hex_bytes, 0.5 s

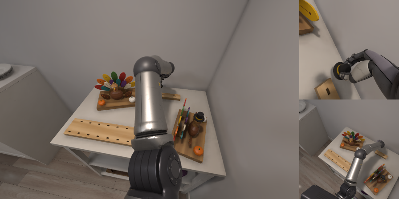R 71 511 673, 0 100 0, -20 0 98, 21, tips 12 20 105, 20 54 106, 5 54 105, -8 35 48. Base. Head -78 45. Camera 1455, 0 71 71, 100 0 0

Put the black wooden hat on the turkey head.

D4279C56E8078005A5ED87FA8187F48087E87FF8017F17FC7FF8117F0800800800800800
